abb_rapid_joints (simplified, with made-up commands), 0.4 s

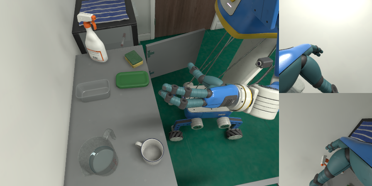R joints 15 34 14 141 -126 72 -70, 506 -171 1221, 41 91 -3, 87 -40 -30, 96, tips 15 -12 123, 21 106 124, 4 106 125. L joints -23 16 46 133 98 -33 23, 402 436 1156, 80 -60 6, -54 -76 -37, 96, tips 15 27 114, 21 -120 116, 4 -119 118. Torso joints 640. Base. Camera 474 680 1452, 5 -56 -83, -100 1 -6
T_ROB_R: MoveAbsJ [15.3,34.2,14.0,141.2,-126.5,71.5,-70.0], v10, fine, tool0;
T_ROB_R: g_MoveTo 96.0;
T_ROB_R: Set_thumb [15.0,-12.0,123.1];
T_ROB_R: Set_index [21.2,105.6,124.3];
T_ROB_R: Set_middle [4.0,106.3,125.3];
T_ROB_L: MoveAbsJ [-23.0,15.6,46.2,132.6,97.9,-32.5,22.9], v10, fine, tool0;
T_ROB_L: g_MoveTo 96.0;
T_ROB_L: Set_thumb [15.2,27.3,114.0];
T_ROB_L: Set_index [21.3,-119.8,116.0];
T_ROB_L: Set_middle [4.0,-118.9,117.9];
Set_torso [640.2];
Set_base [0.0,0.0,0.0];

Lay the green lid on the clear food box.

T_ROB_R: MoveAbsJ [15.3,34.2,14.1,141.1,-126.4,71.5,-70.1], v10, fine, tool0;
T_ROB_L: MoveAbsJ [-20.0,10.2,34.9,138.3,55.5,-34.1,49.0], v200, fine, tool0;
T_ROB_L: Set_thumb [15.2,18.8,119.0];
T_ROB_L: Set_index [21.2,-112.0,120.9];
T_ROB_L: Set_middle [4.0,-112.3,121.9];
Set_base [0.0,0.1,0.0];
